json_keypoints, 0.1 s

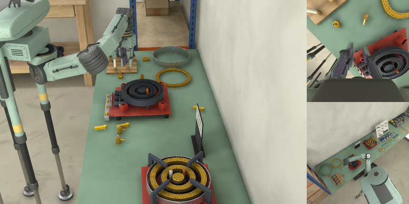R 561 216 146, 1 -1 -100, 96 -27 1, 26. Base. Camera 1028 -1371 1005, -17 81 -56, 98 20 -1
{"arm": {"points": [560.4, 217.8, 266.1, 539.2, 222.5, 145.9, 583.1, 210.0, 146.3]}, "base": [0.0, 0.0, 0.000]}

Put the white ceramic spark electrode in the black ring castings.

{"arm": {"points": [520.8, 268.3, 266.1, 499.0, 273.7, 146.0, 543.0, 261.3, 146.1]}}
